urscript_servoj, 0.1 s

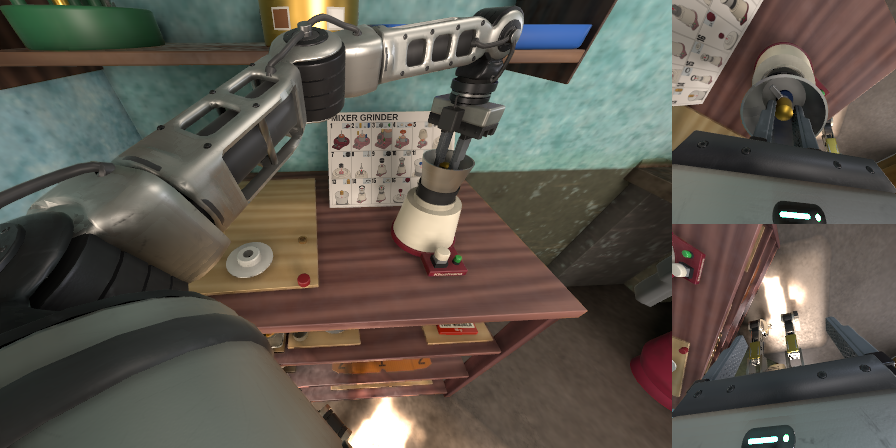R joints 119 42 -94 110 -64 97 -111, 376 -145 257, 0 0 -100, 0 -100 0, 110. L joints 107 18 -101 49 -74 96 13, 586 172 216, 0 -1 -100, -29 -96 0, 24. Torso joints 375. Head 42 42. Camera 102 56 435, 56 50 -66, 66 -75 0
servoj([2.0806, 0.7247, -1.6464, 1.9123, -1.1221, 1.6893, -1.9398]) # right
rq_move(0) # right
servoj([1.8604, 0.3212, -1.7586, 0.8483, -1.3001, 1.6762, 0.2239]) # left
rq_move(200) # left
set_torso([0.375])
set_head([0.7247, 0.7251])

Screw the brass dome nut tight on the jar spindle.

servoj([2.0801, 0.7229, -1.6465, 1.9091, -1.1219, 1.6901, -1.9411]) # right
servoj([1.8408, 0.3200, -1.7314, 0.8492, -1.3286, 1.6875, -0.2499]) # left
rq_move(210) # left
set_head([0.7224, 0.7253])
